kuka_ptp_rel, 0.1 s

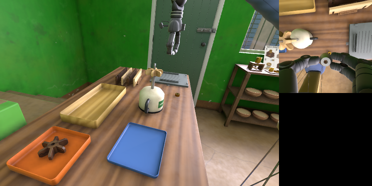R joints 138 39 -123 108 -79 34 -116, 704 -254 267, 0 1 -100, -3 -100 -1, 29, tips 0 -28 158, 15 23 160, -15 24 160. Torso joints 523. Camera 586 527 394, 32 -84 -45, -93 -38 5

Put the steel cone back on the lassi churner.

PTP_REL {A1 -0.06, A2 -2.42, A3 0.22, A4 -0.77, A5 1.30, A6 0.51, A7 1.14}
GRIP(13.8)
